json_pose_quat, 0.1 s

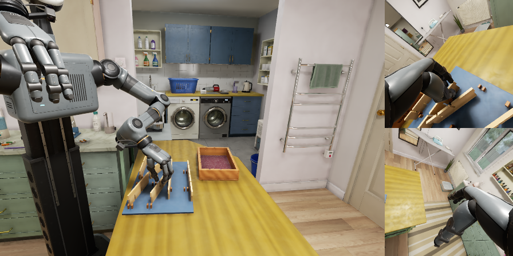R 517 -188 1317, 0 0 -100, 100 0 0, 96, tips 17 -13 122, 29 106 123, 6 107 125, -18 107 121. L 490 133 956, 7 3 -100, -96 -28 -7, 14, tips 17 -32 124, 25 -62 125, 6 -62 124, -13 -40 67. Base. Camera 952 -337 1363, -54 79 -30, 82 57 2
{"right": {"position": [0.517, -0.188, 1.317], "rotation": [0.001, -0.707, -0.707, 0.000], "gripper": 0.096, "thumb": [0.017, -0.013, 0.122], "index": [0.029, 0.106, 0.123], "middle": [0.006, 0.107, 0.125], "ring": [-0.018, 0.107, 0.121]}, "left": {"position": [0.490, 0.133, 0.956], "rotation": [0.032, -0.798, 0.601, -0.018], "gripper": 0.014, "thumb": [0.017, -0.032, 0.124], "index": [0.025, -0.062, 0.125], "middle": [0.006, -0.062, 0.124], "ring": [-0.013, -0.040, 0.067]}, "base": [0.000, 0.000, 0.000]}

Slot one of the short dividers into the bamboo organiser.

{"right": {"position": [0.516, -0.188, 1.318], "rotation": [0.000, -0.707, -0.707, 0.000]}, "left": {"position": [0.483, 0.135, 0.957], "rotation": [0.032, -0.801, 0.598, -0.018], "thumb": [0.017, -0.031, 0.124], "index": [0.024, -0.062, 0.125], "middle": [0.006, -0.062, 0.125]}}
